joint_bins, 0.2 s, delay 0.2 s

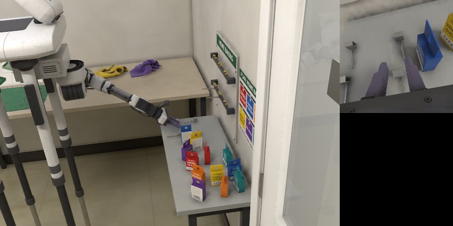R joints -93 77 120 122 -14 -39 113, 714 171 79, 78 1 -63, 1 -100 0, 30. Torso joints 677. Base. Camera 506 -1520 1093, 9 87 -48, 99 -14 -7

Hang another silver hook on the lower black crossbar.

125 126 131 128 133 130 127 69 128 128 128 128
